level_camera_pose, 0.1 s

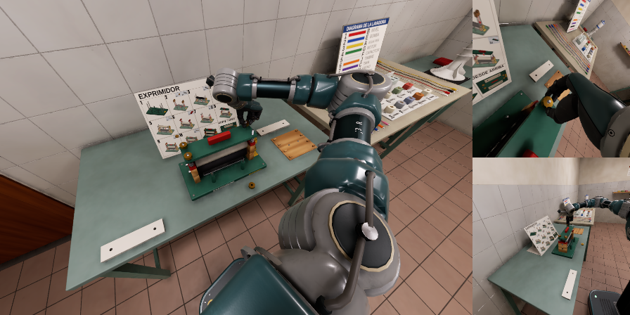R 40 414 508, 1 100 0, 73 -1 68, 16, tips 10 31 123, 24 63 126, 6 60 124, -10 43 56, -22 42 51. Base. Head -43 52. Camera 608, 0 78 62, 100 0 0
R510604377501600500573499568016t500500500i500500500m500500500r500500500l500500500 B500500500 E500500

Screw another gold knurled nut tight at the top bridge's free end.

R509603378500600500574500568016t500499500i500501500m500501500l501500500
